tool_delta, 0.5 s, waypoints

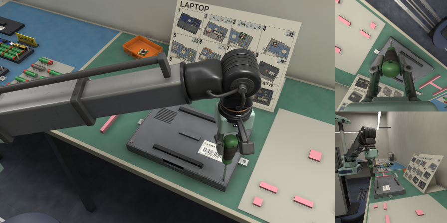R 110 621 445, 0 100 0, -99 0 -16, 31. Base. Camera 820, -4 74 67, 100 6 0

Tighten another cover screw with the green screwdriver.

R387411479500501432491 B500500500
